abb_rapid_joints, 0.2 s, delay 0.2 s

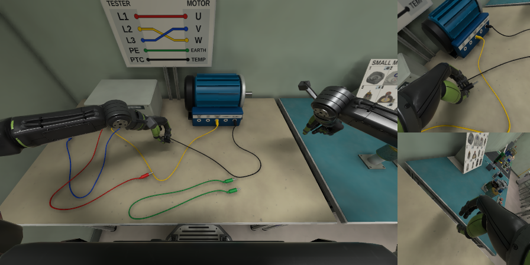R joints 75 72 -80 111 48 -97 111, 455 -438 142, 7 3 -100, 30 -95 0, 21, tips 15 29 124, 24 65 125, 7 65 125, -10 40 66, -22 39 60. L joints 82 56 -96 116 68 -47 45, 446 138 101, -17 -17 -97, -89 44 8, 8, tips 14 -34 124, 23 -58 125, 6 -57 125, -10 -43 56, -22 -41 51. Torso joints 472. Base. Head 0 52. Camera 98 -1 584, 62 0 -79, 0 -100 0
T_ROB_R: MoveAbsJ [74.9,72.0,-80.3,111.0,48.2,-97.2,111.4], vmax, fine, tool0;
T_ROB_R: g_MoveTo 20.8;
T_ROB_R: Set_thumb [14.9,29.0,123.9];
T_ROB_R: Set_index [23.7,64.9,125.4];
T_ROB_R: Set_middle [6.5,64.8,125.4];
T_ROB_R: Set_ring [-9.8,40.5,65.8];
T_ROB_R: Set_little [-21.6,38.7,59.8];
T_ROB_L: MoveAbsJ [81.7,56.3,-96.4,115.7,67.6,-47.1,44.8], vmax, fine, tool0;
T_ROB_L: g_MoveTo 7.8;
T_ROB_L: Set_thumb [14.3,-34.5,124.1];
T_ROB_L: Set_index [23.0,-57.6,125.2];
T_ROB_L: Set_middle [5.6,-57.0,124.9];
T_ROB_L: Set_ring [-10.2,-42.9,55.6];
T_ROB_L: Set_little [-21.7,-41.5,50.9];
Set_torso [472.3];
Set_base [0.0,0.0,0.0];
Set_head [0.0,51.6];

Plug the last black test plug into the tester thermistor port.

T_ROB_R: MoveAbsJ [74.9,72.0,-80.3,111.0,48.3,-97.3,111.3], vmax, fine, tool0;
T_ROB_R: g_MoveTo 21.0;
T_ROB_R: Set_thumb [15.0,28.9,123.9];
T_ROB_R: Set_index [23.8,65.4,125.5];
T_ROB_R: Set_middle [6.5,65.3,125.6];
T_ROB_R: Set_ring [-9.9,41.2,65.1];
T_ROB_R: Set_little [-21.4,38.6,59.8];
T_ROB_L: MoveAbsJ [79.6,58.8,-94.9,119.3,52.0,-57.3,79.2], vmax, fine, tool0;
T_ROB_L: g_MoveTo 0.0;
T_ROB_L: Set_thumb [16.6,-53.4,117.1];
T_ROB_L: Set_index [21.6,-48.9,122.0];
T_ROB_L: Set_middle [5.0,-46.4,119.4];
T_ROB_L: Set_ring [-10.5,-42.4,56.1];
T_ROB_L: Set_little [-21.2,-41.5,50.9];
Set_base [0.0,-0.1,0.0];
